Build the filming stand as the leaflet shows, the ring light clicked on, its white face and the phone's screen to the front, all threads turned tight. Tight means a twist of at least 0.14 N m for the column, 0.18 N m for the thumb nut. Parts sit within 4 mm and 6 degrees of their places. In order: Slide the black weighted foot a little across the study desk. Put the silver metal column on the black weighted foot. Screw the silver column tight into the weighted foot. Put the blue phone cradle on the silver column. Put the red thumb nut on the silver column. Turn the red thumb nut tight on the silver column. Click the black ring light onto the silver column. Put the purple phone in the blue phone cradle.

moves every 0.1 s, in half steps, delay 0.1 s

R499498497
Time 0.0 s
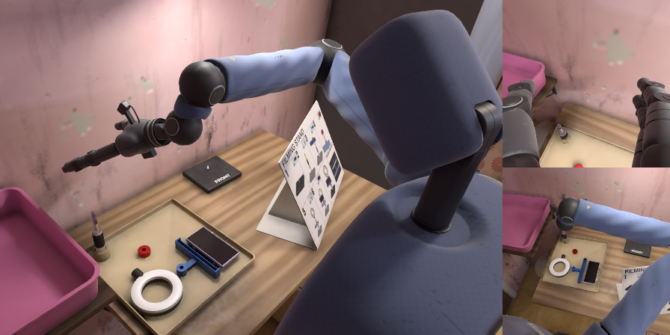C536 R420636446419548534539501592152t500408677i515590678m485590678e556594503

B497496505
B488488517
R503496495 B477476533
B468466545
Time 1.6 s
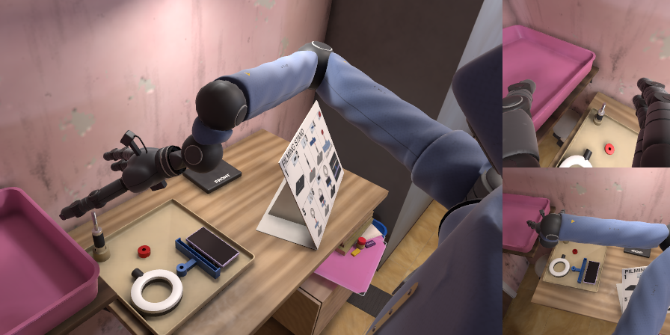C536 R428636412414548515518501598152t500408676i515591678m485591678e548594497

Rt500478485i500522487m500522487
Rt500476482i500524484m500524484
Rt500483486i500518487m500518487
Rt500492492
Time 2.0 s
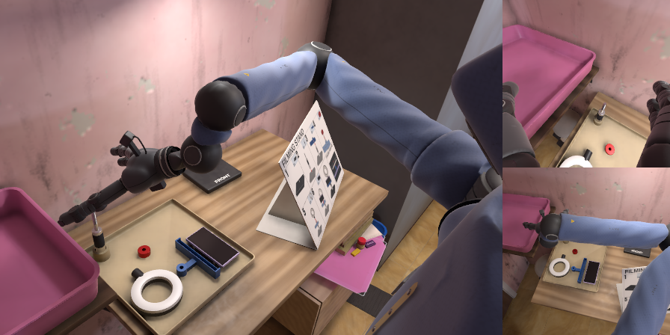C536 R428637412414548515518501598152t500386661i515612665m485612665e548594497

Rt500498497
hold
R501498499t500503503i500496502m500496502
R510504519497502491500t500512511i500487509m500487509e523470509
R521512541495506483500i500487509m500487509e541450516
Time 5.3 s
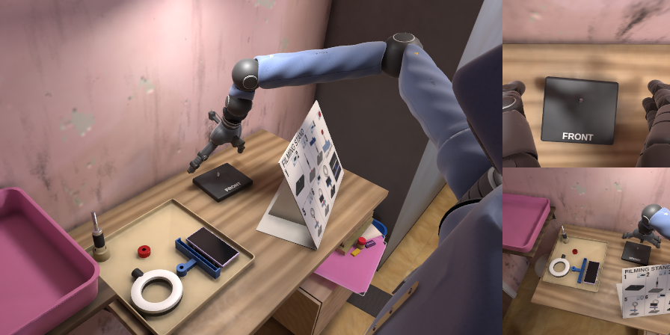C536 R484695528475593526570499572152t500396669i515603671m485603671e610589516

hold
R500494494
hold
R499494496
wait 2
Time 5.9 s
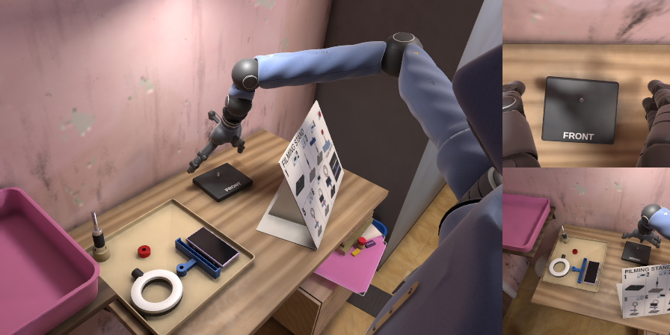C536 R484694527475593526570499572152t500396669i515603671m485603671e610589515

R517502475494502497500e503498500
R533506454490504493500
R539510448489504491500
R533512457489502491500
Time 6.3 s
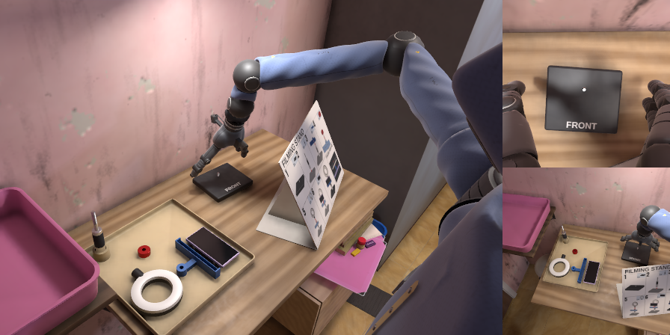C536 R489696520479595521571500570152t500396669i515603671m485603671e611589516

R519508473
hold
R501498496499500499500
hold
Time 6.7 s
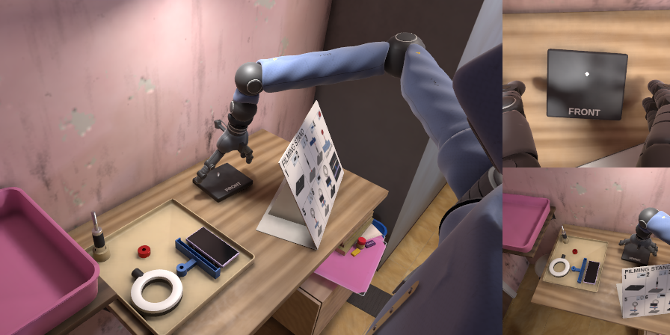C536 R491697517481596518571500570152t500396669i515603671m485603671e611589516

R500500497
R500522497
R499544496499500499500
R500552497
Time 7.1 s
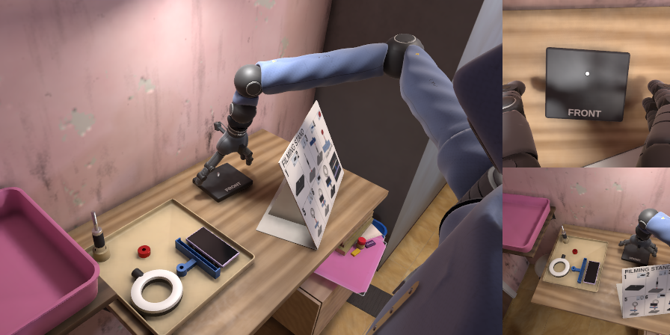C536 R492702517482597518571500570152t500396669i515603671m485603671e610592516

R500544497
R501524496
R501506496
hold
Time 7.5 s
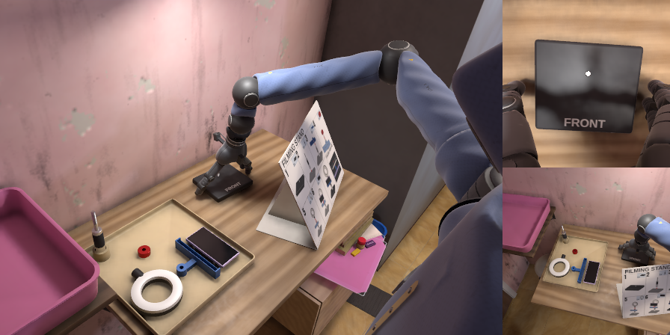C536 R492709517482597517572500570152t500396669i515603671m485603671e609595516

hold
Rt500505503i500495503m500495503
Rt500506504i500494504m500494504
hold
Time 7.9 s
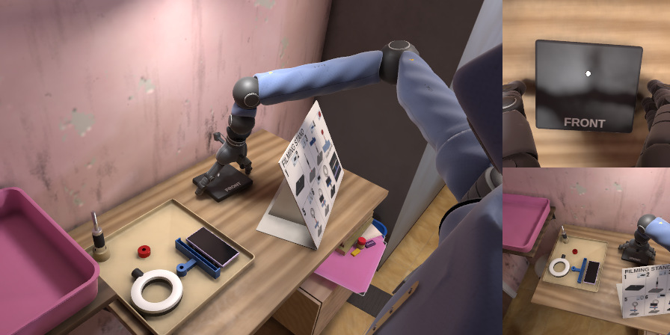C536 R492709517482597517571501570152t500399671i515600673m485600673e609595516

Rt500504503i500495503m500495503
Rt500504502i500494503m500494503
Rt500505502i500494503m500494503
Rt500504503i500495503m500495503
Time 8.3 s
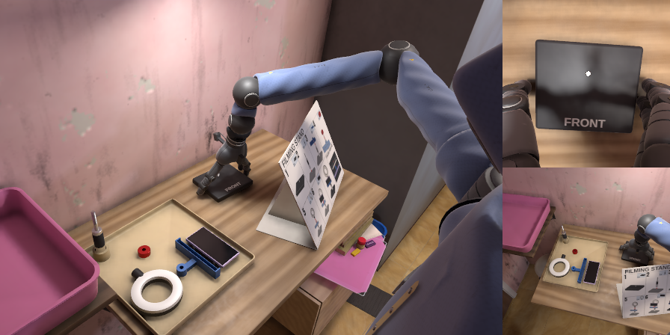C536 R492709517482597517571501570152t500405674i515594676m485594676e609595516

Rt500502502i500496502m500496502
Rt500502501i500496501m500501499
Rt500505500i500495500
Rt500506500i500501500m500502499
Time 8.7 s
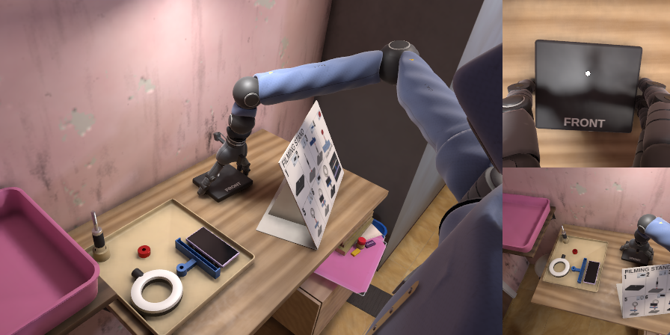C536 R492709517482597517572500570152t500407676i515590678m485592677e610595516

Rt500505502i500494502m500497501
Rt500518506i500482506m500485505
Rt500532509i500469508m500474508
Rt500538508i500465508m500472508
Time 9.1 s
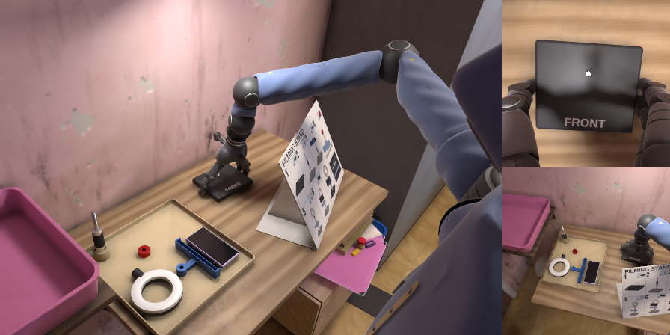C536 R492709517482597517571501570152t500411677i515589678m485590677e610595516

R500496497t500540507i500464506m500471508
R499496499
R496496507
R491498517503498500500e494500500
R487498527503496500500e490496498
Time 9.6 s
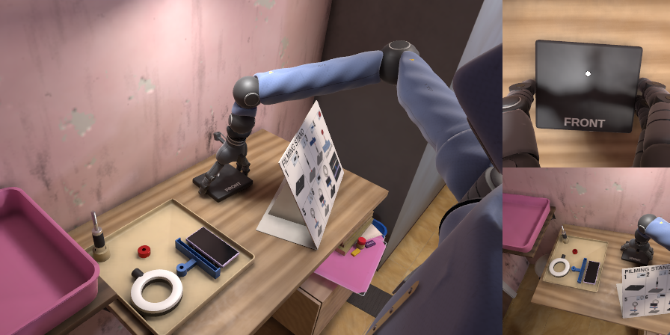C536 R492709517482597517571501570152t500411677i515587678m485589678e609595516

R485496531t500541507i500467506m500471508
R488496525
hold
R497496508501500501500
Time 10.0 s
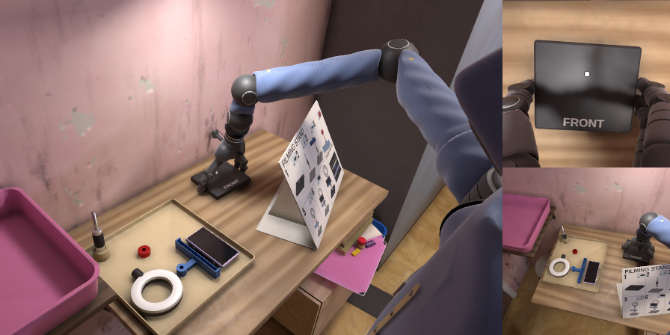C536 R490709521482597517570500571152t500410677i515587678m485588679e608594516

hold
hold
Rt500531507i500476505m500478506
Rt500510504i500492503m500493503
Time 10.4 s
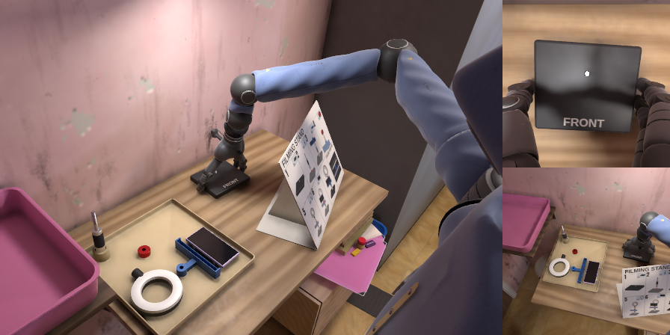C536 R489709522482597517570501572152t500410677i515587678m485588679e608594516

Rt500499500i500501500m500501500
Rt500498500i500502500m500502499
Rt500498500i500503500m500503499
Rt500497499i500504499m500504498
Rt500495497i500507497m500507496
Rt500495497m500504498
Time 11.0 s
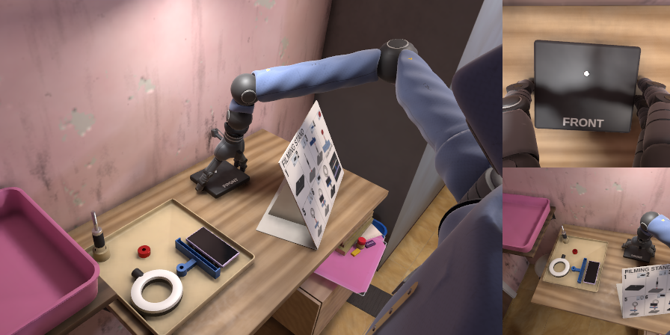C536 R489709522482597517570501571152t500405675i515591677m485593677e608594516

R500498497t500497498
Rm500501500
Rt500501500
hold
hold
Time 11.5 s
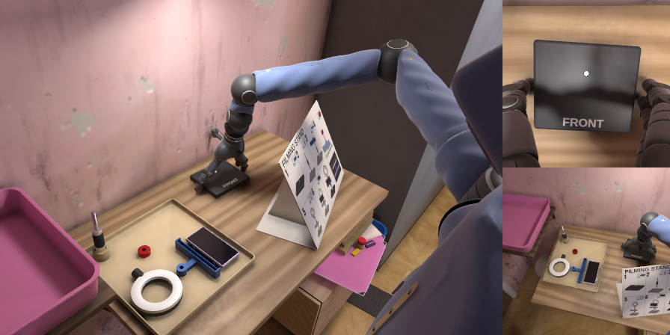C536 R489709522482597517570501571152t500402673i515596675m485597675e608594516

hold
R500492497
R500474497
R500456497
R500448497
R500454497
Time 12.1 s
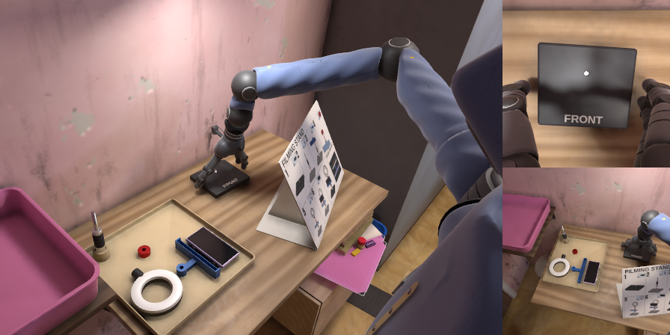C536 R490703522482597517570501571152t500402673i515596675m485597675e610591516

R500472497
hold
R500496497
hold
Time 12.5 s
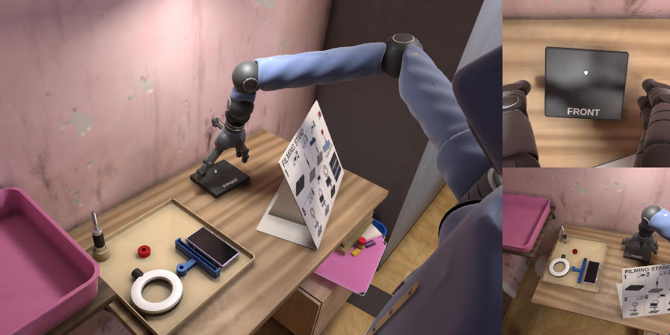C536 R489699522482597517570501571152t500402673i515596675m485597675e610590516

R500492497t500504502i500495502m500494503
R497470494t500511504i500488503m500486503
R492446486500502503500i500488503m500486503
R471438459503510511500t500508502i500491502m500489501
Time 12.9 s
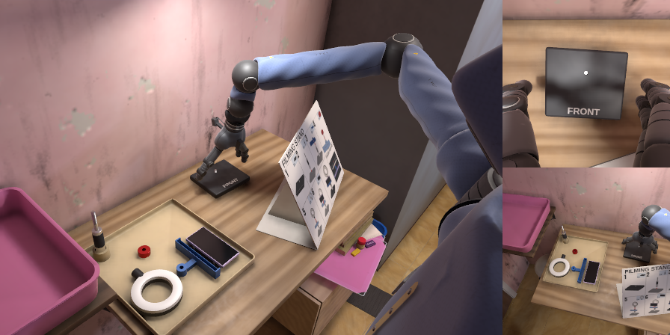C536 R489695522481597517570501571152t500408676i515589677m485588678e610588515

R450444429505518520500i500487501m500488500e483486497
R433452409505522523500t500503500i500487500m500489500e465486495
R431454406504524524500t500508500i500488500m500489500e458486494
R429458404500524525500t500510500i500489500m500489500
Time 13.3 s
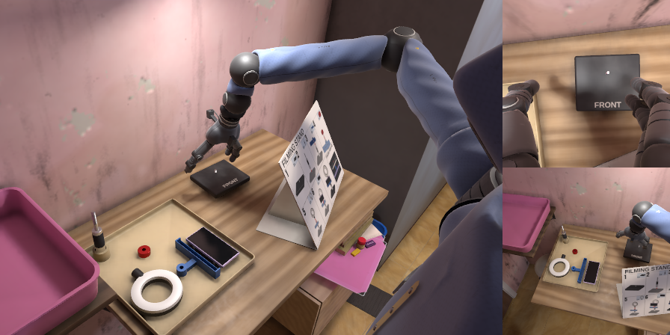C536 R478684507471593523578509562136t500415677i515574678m485573678e603584514

R431458406498522524500t500510500i500488500m500489500
R429460404495522524500t500509500i500488500m500489500
R428460406494522523500t500509500i500489500m500489500e432490485
R428464406488520520500t500509500i500488500m500489500e428488481
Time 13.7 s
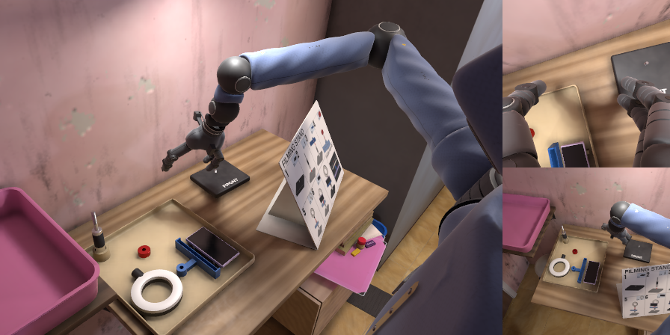C536 R463676488460587527585524547111t500427677i515561678m485561678e590581511

R428466406484520515500t500509500i500488500m500489500e423492478
R428468406483520511500t500510500i500488500m500488500e420492475
R426470404480520508500t500510500i500488500m500488500e414492469
R426474404480522505500t500510500i500488500m500488500e413488465
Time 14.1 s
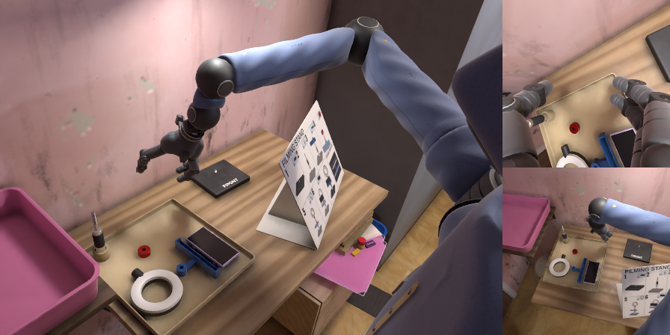C536 R447670469455586525588537530086t500439677i515547678m485547678e572578505

R425474403477522503500t500510500i500495500m500495500e407464451
R425474403477522500500t500510500i500495500m500495500e407460445
R426476404477522500500t500511500i500496500m500496500e410476445
R428480406479522498500t500512500
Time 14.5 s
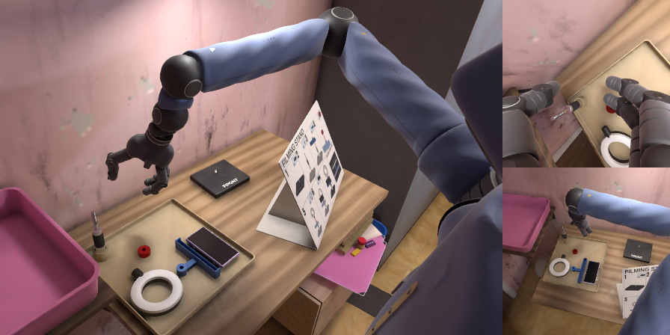C536 R431665449458589518591541509066t500450677i515539678m485539678e551571494

R431480411480520497500t500501500i500498500m500498500
R443484427483516497500t500508498i500492498m500492498e434486450
R461490449489512497500t500504500i500499500m500499500e460470458
R482490473t500509498i500495499m500495499e483476477
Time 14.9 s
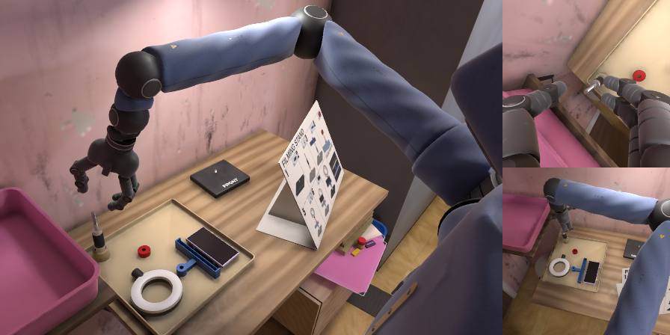C536 R418662432463592511592538491052t500459676i515533678m485533678e537567482

Rt500516497i500491498m500491498e496498496
R500496500499500501500t500501500i500503500m500502500
Ri500505501m500505501
hold
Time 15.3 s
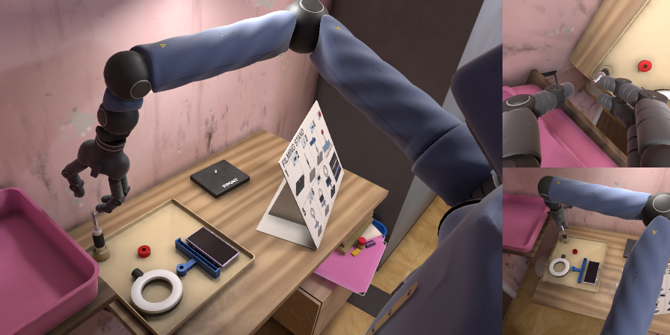C536 R417661430463592510592538489035t500471675i515528676m485528677e537566482

R500500494500500497500t500503501i500497501m500496501
R499514496497500486500t500504500i500495500m500495500e481484477
R496530499493500473500t500505500e461472454
R490542501489500460500m500498499e436468428
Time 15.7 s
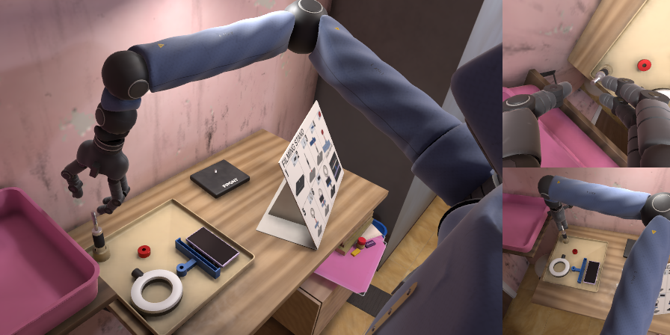C536 R417664430469595509594532488040t500468676i515531678m485530678e533562477

R489552500487500455500t500510497i500492498m500492498e418488415
R489562500489500463500t500503500i500498500m500498500e422500420
R494572500493500476500t500509497i500493498m500493498e440520444
R501574501497500489500t500497502i500502501m500502501e459536473
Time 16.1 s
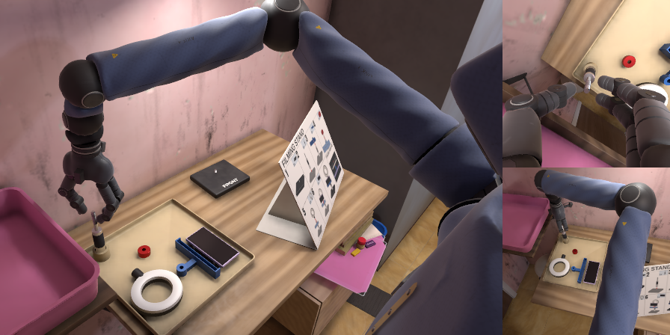C536 R415677431496600500599504487030t500474675i515526677m485526677e519561462

R504574499499500496500
R501562499t500495502
R500546497
R499522496
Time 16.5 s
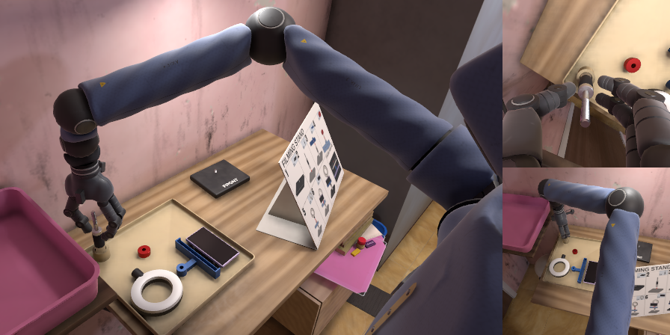C536 R415691431500600499599500487033t500472677i515527678m485527678e515569462

hold
hold
hold
hold
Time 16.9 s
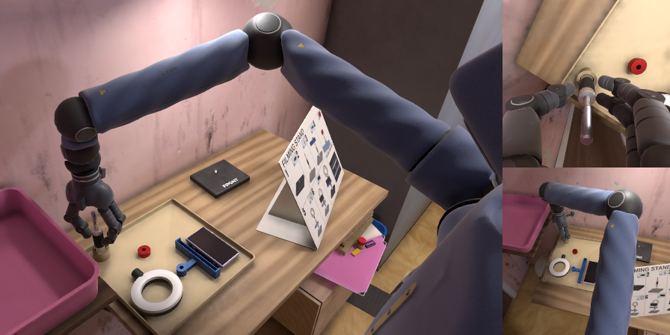C536 R415693431500600499599500487034t500471677i515528678m485527678e515570462

hold
R501498499
R503498497
hold
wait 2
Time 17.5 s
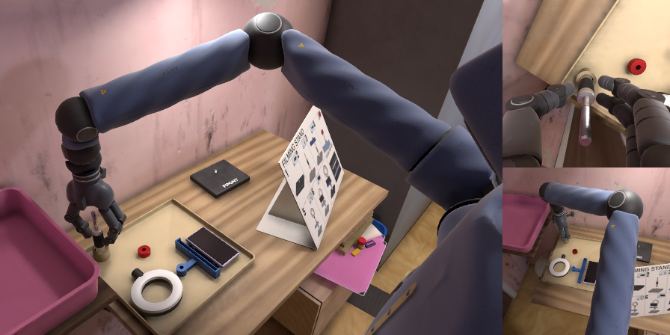C536 R416693431500600499599500487034t500471677i515528678m485527678e515570462

R497496497501500499500t500505500i500495500m500496500
R494494497
Rt500505500m500495500
Rt500505500i500495500m500495500
Rt500505500i500495500m500496500
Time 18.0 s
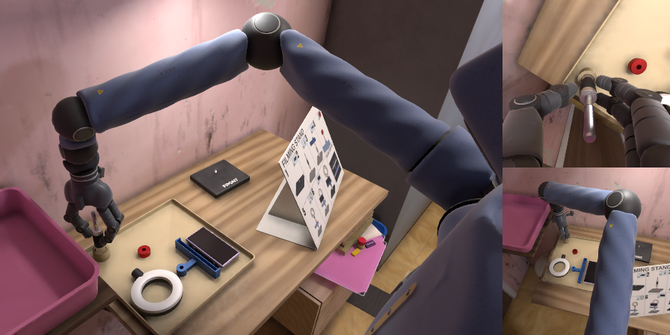C536 R415693431500600500599500487024t500476677i515523678m485523678e514569461

Rt500505500i500495500m500495500
Rt500505500i500495500m500495500
R500492497t500500499i500495500m500501500
R500470497t500499500i500495500m500501500
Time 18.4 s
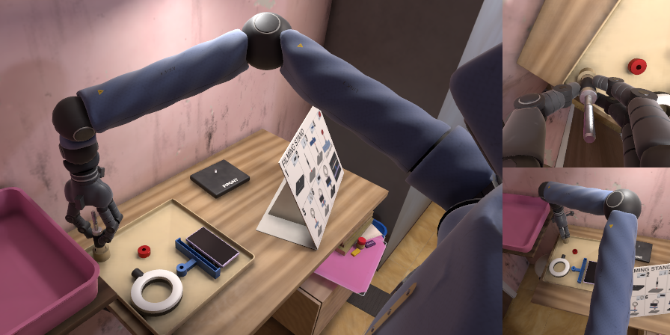C536 R415693431500600500599500487016t500480677i515518678m485520678e514569461

R501442499t500502499i500499499m500498499
R507412504500496500500t500509498i500497499m500493498
R515396516500492500500t500514496i500493497m500489497
R538414547500482500500t500515494i500491496m500488496
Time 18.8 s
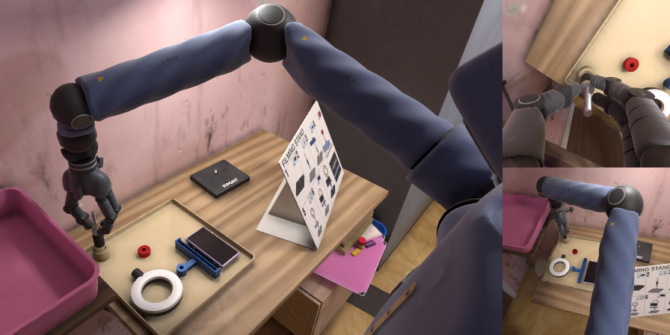C536 R416679432500600500599500489009t500484676i515515677m485517677e519560461

R557450576500470500500t500511495i500491496m500490497e559456540
R569478594501464499500t500498503i500500502m500500502
R561488580501468499500m500502503
R533494543500482500500t500496504m500501503
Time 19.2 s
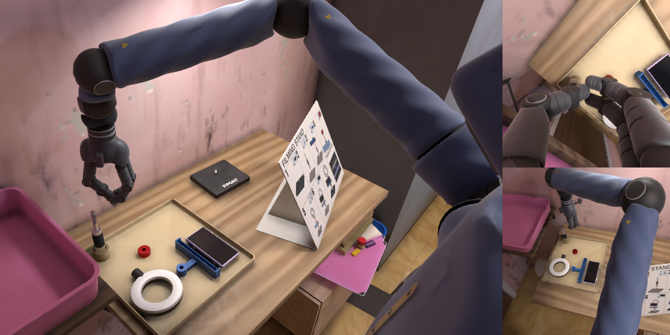C536 R427670448500600500600500510000t500492674i515509676m485510676e533551471

R508496509t500501502i500498501m500497501
Ri500497500m500496500
R500498497500500500500t500504499i500497499m500497499
Rt500510495i500493497m500493497
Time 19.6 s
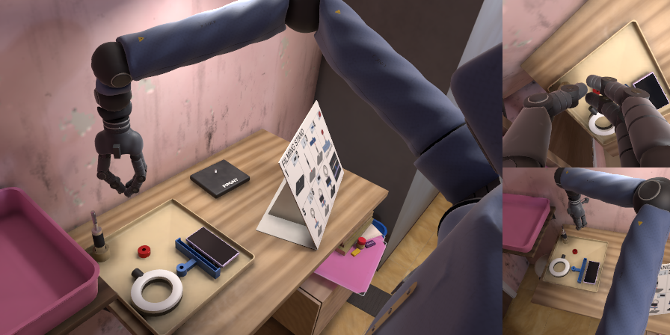C536 R430669452499600500599501515000t500491677i515508678m485509678e534551472

Rt500514492i500489495m500489495
Rt500511495i500491497m500491497
Rt500504498i500496499m500497499
Rt500500501i500500501m500501501
